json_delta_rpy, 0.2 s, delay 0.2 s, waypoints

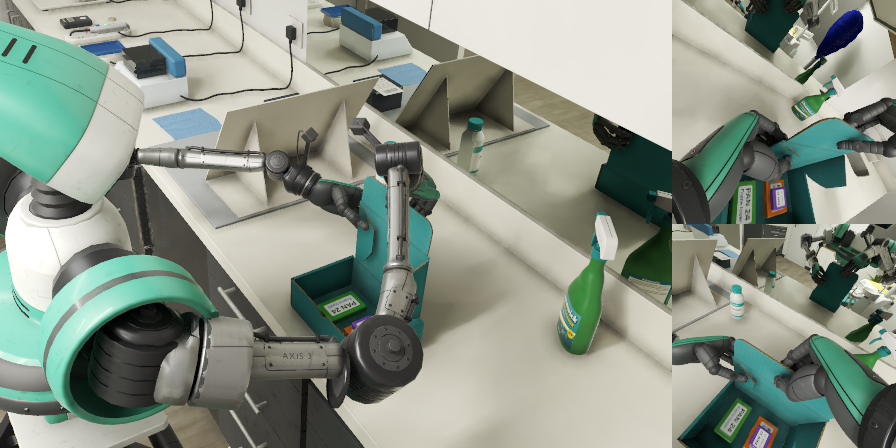R 573 6 256, -6 32 -95, 98 17 0, 0, tips 17 41 123, 21 53 126, 3 50 125, -13 48 122, -28 49 109. L 566 70 185, -6 -97 -24, -97 0 25, 5, tips 13 -38 122, 21 -56 123, 4 -61 123, -13 -64 122, -28 -67 109. Base. Camera -128 -782 956, 48 66 -58, 83 -56 5

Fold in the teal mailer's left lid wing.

{"right": {"position": {"x": -1.4, "y": 0.2, "z": -19.2}, "rotation": {"roll": -0.7, "pitch": 1.5, "yaw": -0.3}, "thumb": {"thumb_x": 2.7, "thumb_y": 31.9, "thumb_z": -17.0}, "index": {"index_x": -1.8, "index_y": -20.5, "index_z": -9.7}, "middle": {"middle_x": 2.0, "middle_y": -9.6, "middle_z": -4.9}, "ring": {"ring_x": 1.1, "ring_y": -4.0, "ring_z": -2.8}, "little": {"little_x": 0.0, "little_y": 0.6, "little_z": -0.1}}, "left": {"position": {"x": -1.1, "y": -1.6, "z": -0.4}, "rotation": {"roll": 0.1, "pitch": 0.2, "yaw": 0.2}, "grip": 0.00, "thumb": {"thumb_x": 4.0, "thumb_y": -18.0, "thumb_z": -7.0}, "index": {"index_x": 0.0, "index_y": 5.0, "index_z": -1.0}, "middle": {"middle_x": 0.0, "middle_y": 4.0, "middle_z": 0.0}, "ring": {"ring_x": 0.5, "ring_y": 4.8, "ring_z": -1.6}, "little": {"little_x": 0.6, "little_y": 1.6, "little_z": -0.3}}, "base": {"forward": 0.0, "left": -0.3, "turn_left": 0.0}}
